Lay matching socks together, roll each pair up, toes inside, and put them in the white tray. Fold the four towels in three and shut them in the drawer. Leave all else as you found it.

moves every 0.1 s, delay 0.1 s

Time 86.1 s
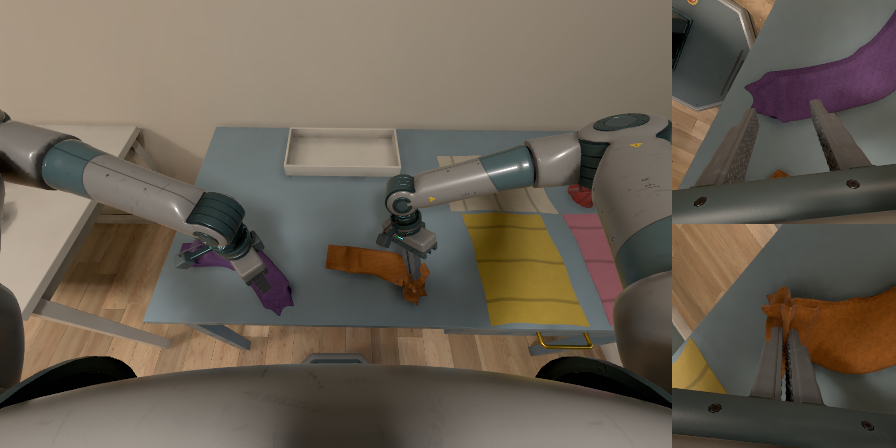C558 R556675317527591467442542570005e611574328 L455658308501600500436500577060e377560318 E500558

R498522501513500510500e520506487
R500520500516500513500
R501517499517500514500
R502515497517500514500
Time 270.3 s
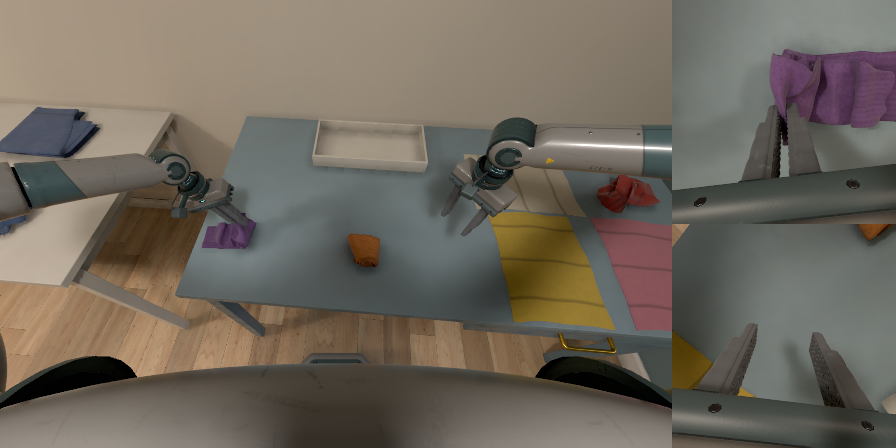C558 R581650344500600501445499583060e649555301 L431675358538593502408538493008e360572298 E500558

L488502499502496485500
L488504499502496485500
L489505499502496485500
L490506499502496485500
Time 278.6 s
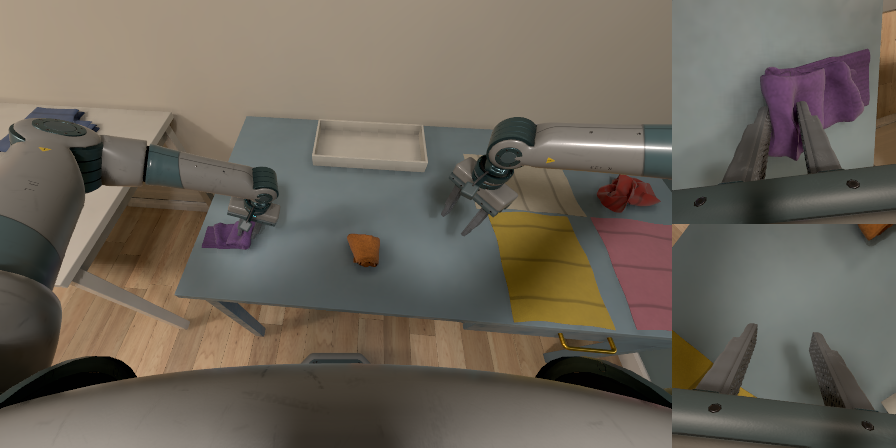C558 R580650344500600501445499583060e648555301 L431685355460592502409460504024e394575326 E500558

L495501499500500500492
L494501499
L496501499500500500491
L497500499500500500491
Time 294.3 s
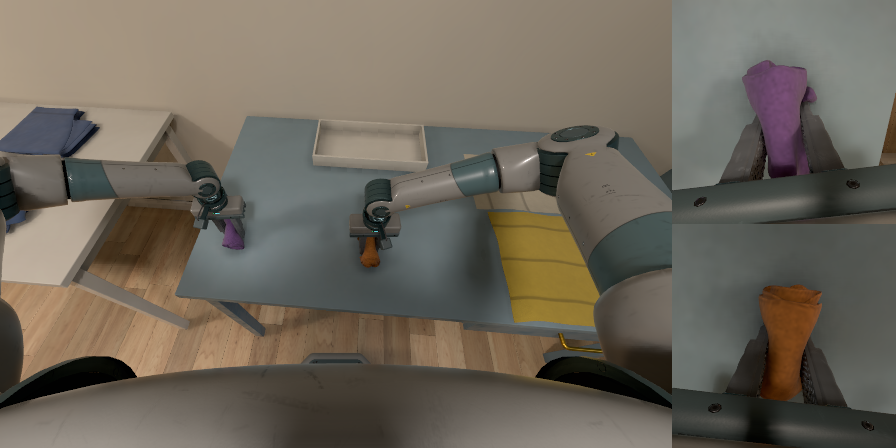C558 R528688342500600500400500498031e602581331 L423688356499600501400499492032e370573309 E500558

hold
hold
hold
R500494499 L501494499
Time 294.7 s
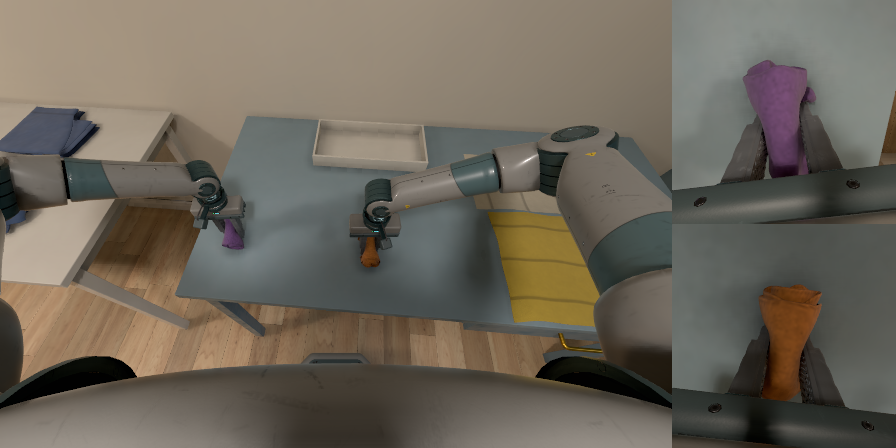C558 R528688342500600500400500498028e602581331 L422688356499600500400499492031e370573309 E500558

R500487499 L501487499
R501477499 L501477499
R501471499e503480505 L500470499
R501466500 L501466499
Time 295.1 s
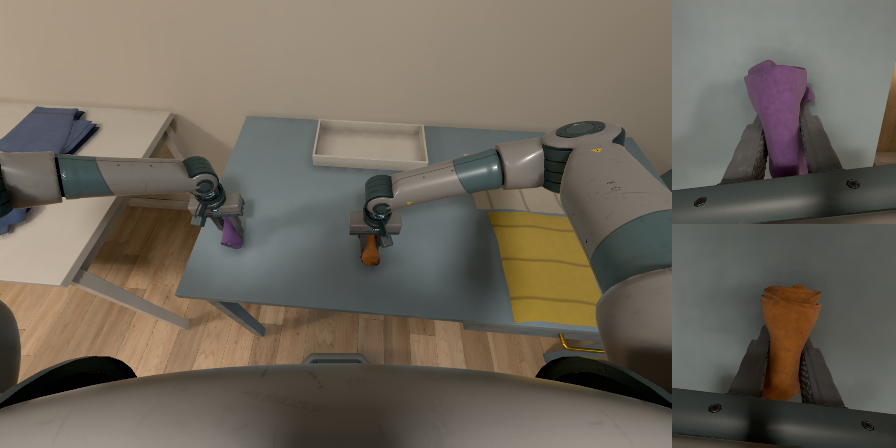C558 R528684342500600500400500498028e603579331 L422684356499600501400499492030e369572308 E500558

R500465500 L502465500e495481500
R499465503 L504465503500501500500e498481503
R498466507 L505465505499502500500
R497467511 L507467507499503500500
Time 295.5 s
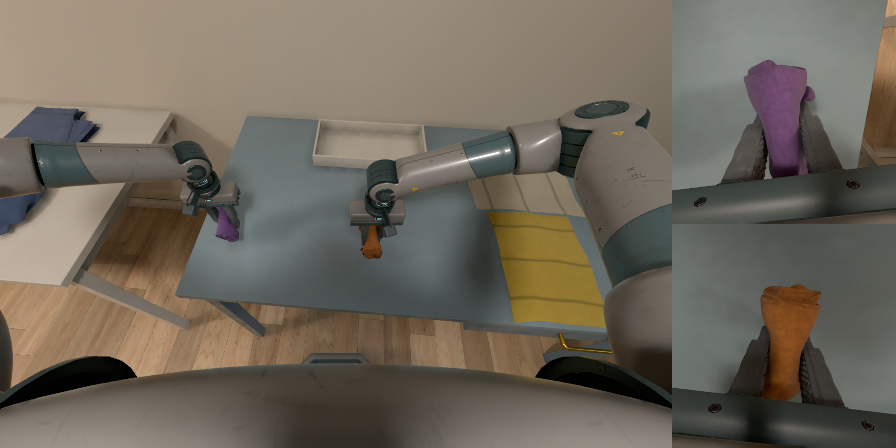C558 R527672343500600500400500498028e604571332 L423673356499600501400499493030e366565307 E500558

R496468514 L508467509499503500500
R496469515 L510469509500503500500
R495469516500501500500 L510469510
R495469516 L511469510500502500500
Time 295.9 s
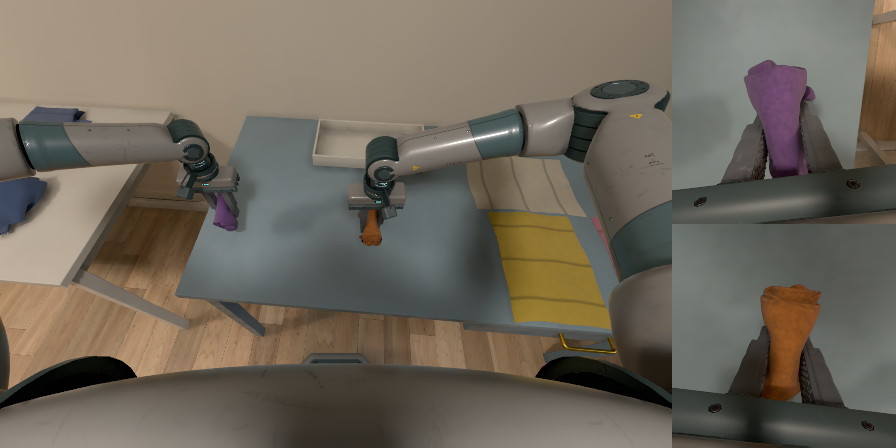C558 R526662348500600500400500498028e604564334 L425662359499600500400499496030e366560308 E500558

R495470516 L510469511500502500500
R496474513 L509474509e508488509
R498480510 L507480507e506489507
R499488506 L505487503499501500500
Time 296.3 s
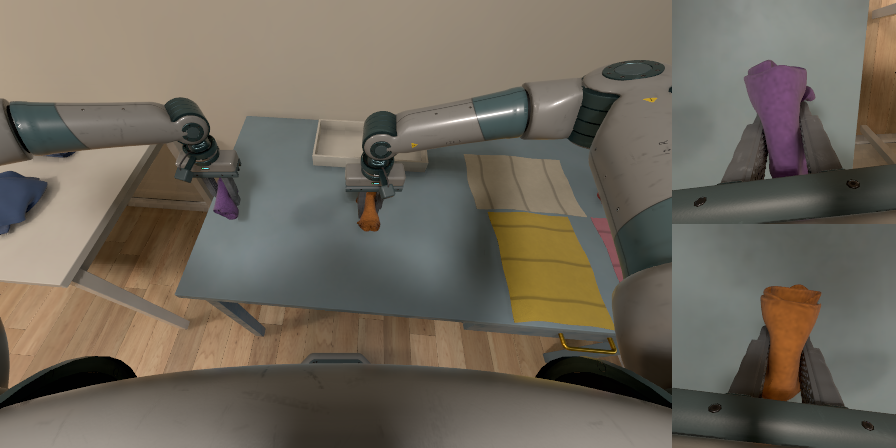C558 R524652353500600500400500499028e603557335 L429652363500600500400500498030e368555311 E500558

hold
hold
hold
hold
hold
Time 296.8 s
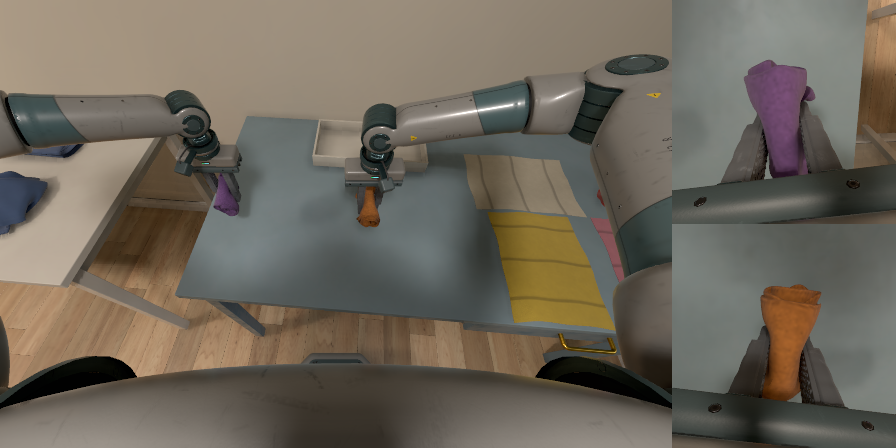C558 R524651354500600500400500499028e602557335 L429651364500600499400500499030e369554312 E500558

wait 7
L501499499 B501499500
B503497499
B504496499
B504495498
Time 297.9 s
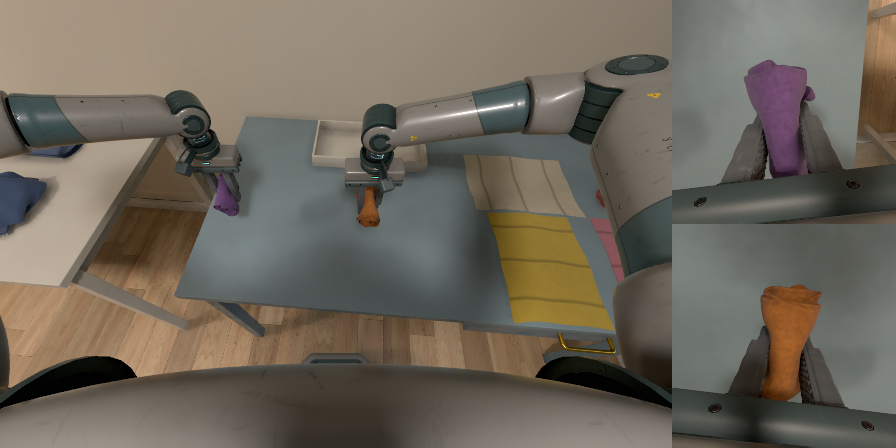C558 R524651355500600500400500499028e602557336 L429651364500600499400500499030e369554312 E500558

B505494498
B506493498
L501498498501500500500 B507493498
B507492498
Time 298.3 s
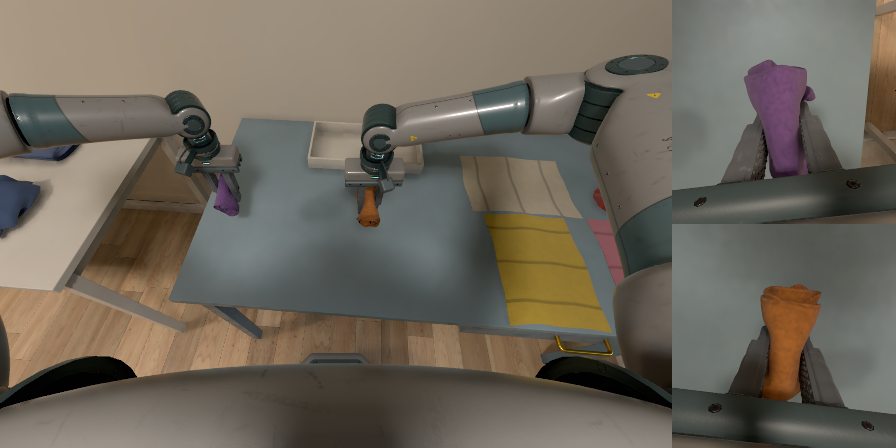C558 R524651354500600500400500499028e602557335 L429651364500600499400500499030e368554311 E500558

L501499499 B507492498
B507492497
B507493497
B506493498
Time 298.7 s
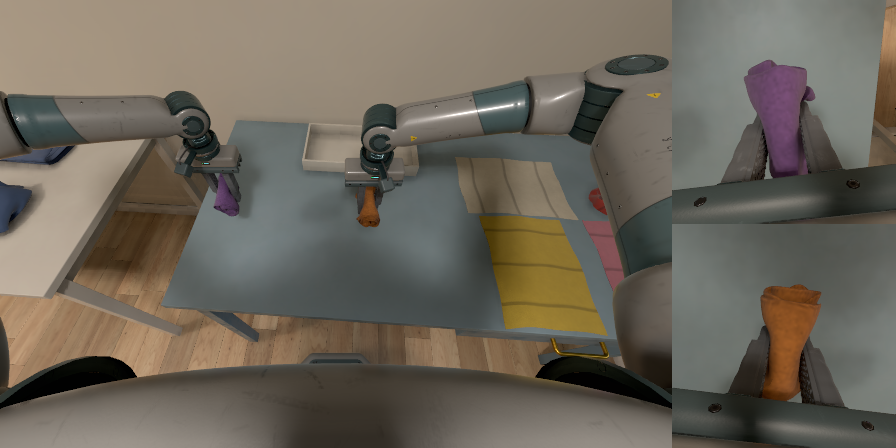C558 R524651354500600500400500499028e602557335 L429651364500600500400500499030e368554311 E500558

B506493498
B506493498
B505495498
R501499499 B504496499
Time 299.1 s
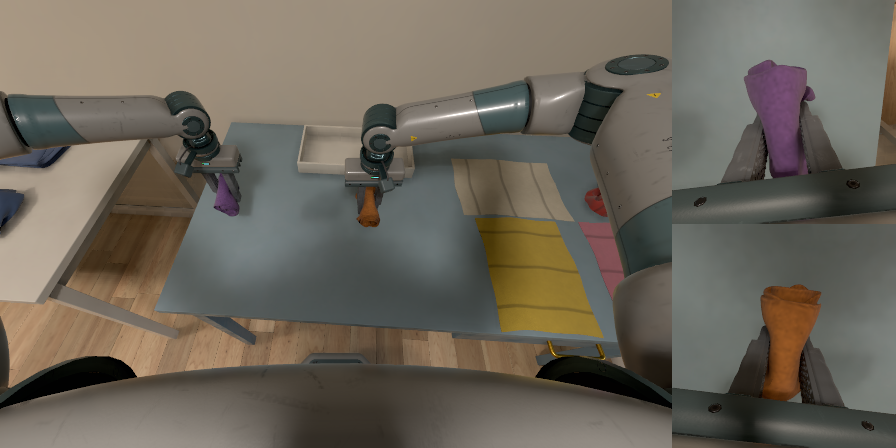C558 R524651354500600500400500499028e602557335 L429651364500600500400500499030e368554311 E500558

B503497499
B502497499
hold
hold
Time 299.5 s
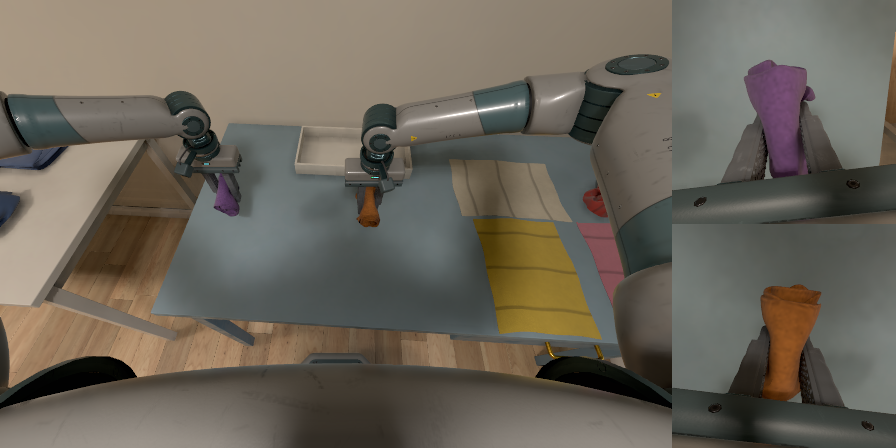C558 R524651354500600500400500499028e602557335 L429651364500600500400500499030e369554311 E500558

B501499500
B502498500
B504496499
B504495498
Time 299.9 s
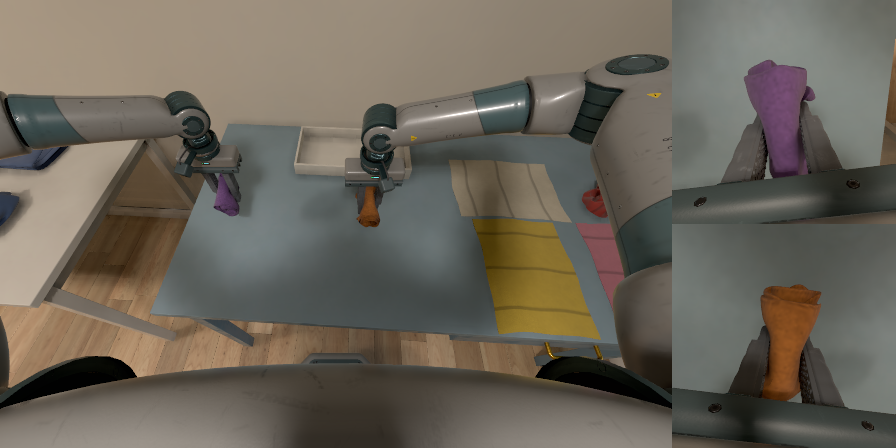C558 R524651355500600500400500499028e602557336 L429651364500600500400500499030e369554311 E500558

B505494498
B506494498
B507493498
B507493498
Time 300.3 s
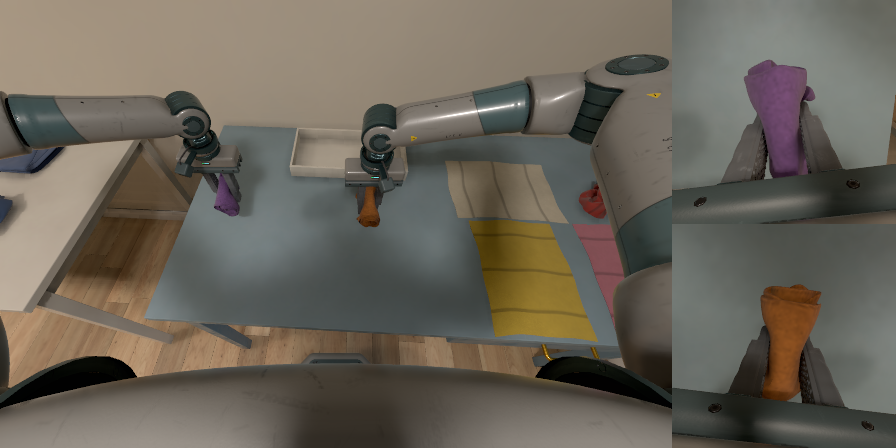C558 R524651354500600500400500499028e602557335 L429651364500600500400500499030e368554311 E500558

L500499499 B507492498
B507492498
B507492497
B506493497
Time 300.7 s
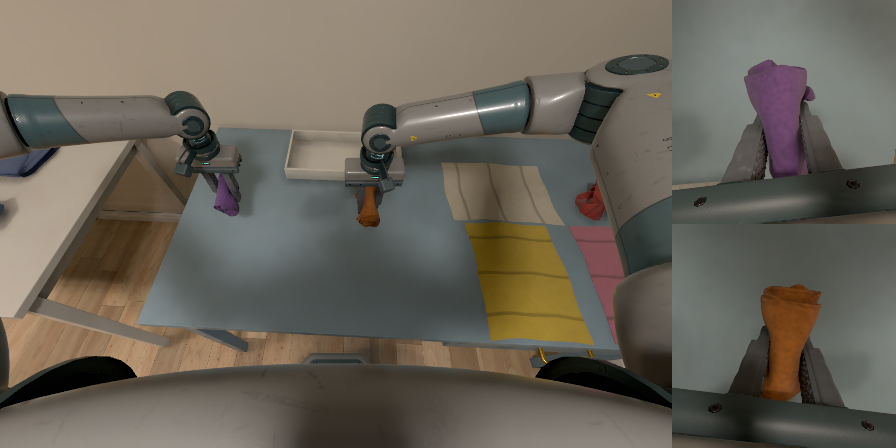C558 R524651354500600500400500499028e602557335 L429651364500600500400500499030e368554311 E500558

B506493498
B506493498
B505494498
B504495499
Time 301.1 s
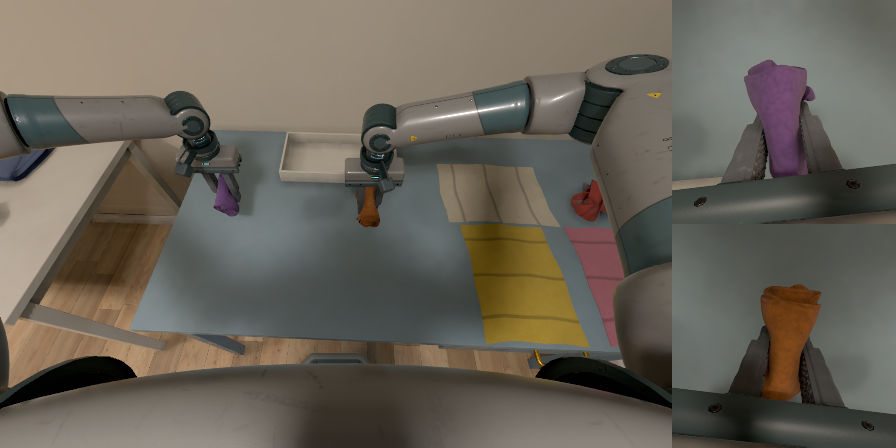C558 R524651354500600500400500499028e602557335 L429651364500600500400500499030e368554311 E500558

B504496499
hold
B501499499
hold
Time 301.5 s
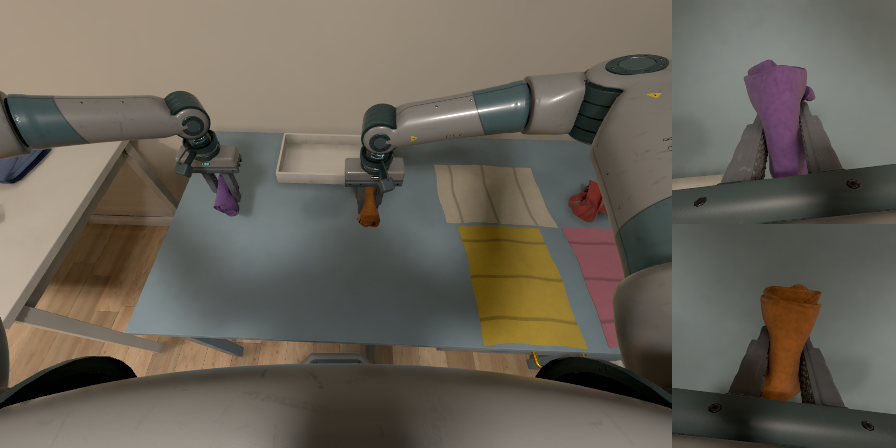C558 R524651354500600500400500499028e602557335 L429651364500600500400500499030e368554311 E500558

B501499500
B502498500
B503496499
B504496499
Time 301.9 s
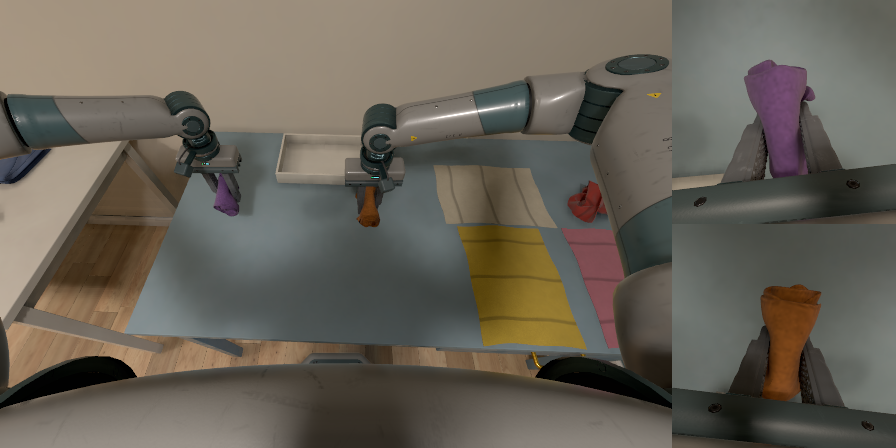C558 R524651355500600500400500499028e602557336 L429651364500600500400500499030e369554311 E500558

B505495498
B505494498
B506493498
B507493498
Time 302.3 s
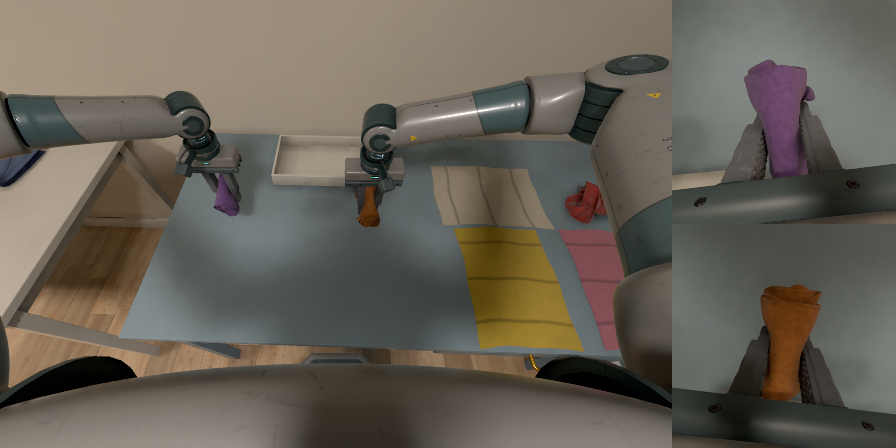C558 R524651354500600500400500499028e602557335 L429651364500600500400500499030e368554311 E500558

B507492498
B507492498
B507492497
B507492497
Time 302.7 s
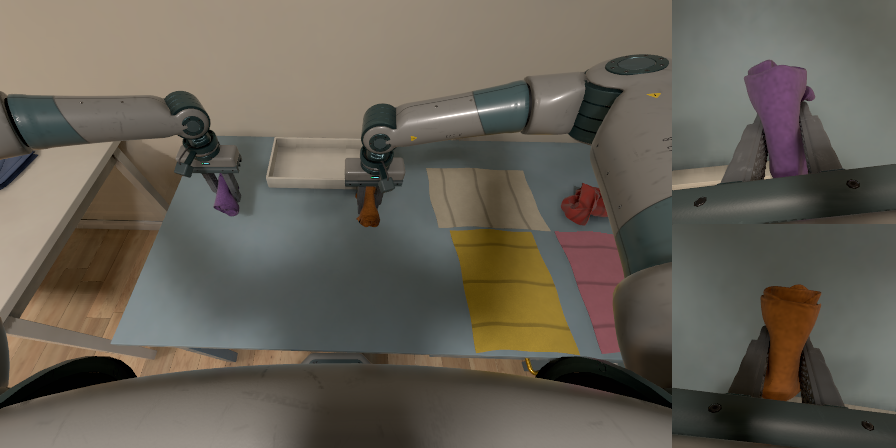C558 R524651354500600500400500499028e602557335 L429651364500600500400500499030e368554311 E500558

B506493498
B506493498
B506494498
B505495498
